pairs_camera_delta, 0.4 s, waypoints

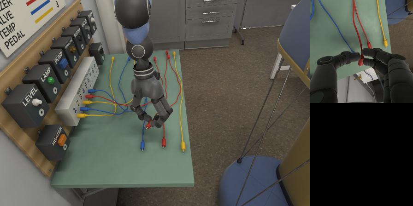R -9 66 699, 12 84 53, 86 18 -48, 4, tips 0 -13 158, 15 11 159, -15 15 160. Base. Camera 1410, -9 -73 -67

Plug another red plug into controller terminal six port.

position x=-42 y=-53 z=+33 rotation rx=+0.2 ry=+13.7 rz=+11.1 grip=-3 thumb thumb_x=+0 thumb_y=+8 thumb_z=-4 index index_x=+0 index_y=-5 index_z=-3 middle middle_x=+0 middle_y=-9 middle_z=-4 | base forward=+0 left=+0 turn_left=+0.0
